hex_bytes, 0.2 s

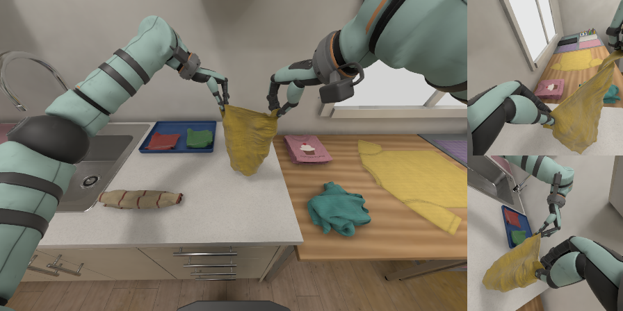R 94 154 298, -1 97 23, -60 -19 77, 0, tips 14 38 102, 18 46 104, 4 47 104. L -27 201 421, 30 89 -35, -78 2 -63, 0, tips 10 -36 105, 14 -44 106, 2 -40 105. Base. Head 0 35. Camera 1365, 0 68 73, 100 0 0

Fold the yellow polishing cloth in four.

82B77582783480770DFFF8008008008008008008008008008477BE7F477D76B8A2FFF800800800800800800800800800800800800800800
